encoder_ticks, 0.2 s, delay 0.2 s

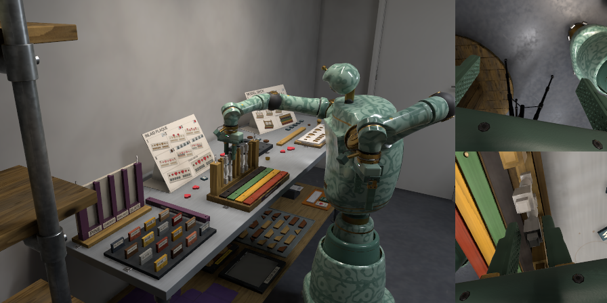R joints 109 7 -100 59 -112 106 -41, 594 -42 170, 1 -1 -100, 86 -51 1, 26. L joints 54 147 -56 117 153 -92 5, 175 564 275, 0 1 -100, 0 -100 -1, 110. Torso joints 280. Base. Camera 572 1688 839, 2 -94 -35, -100 -2 0
3291,2124,914,2724,778,3253,1577,26,2657,3723,1412,3379,3787,1001,2105,110,280,0,0,2048

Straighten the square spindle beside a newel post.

3345,2128,912,2718,797,3301,1542,26,2657,3724,1412,3380,3787,1001,2105,110,280,0,0,2048
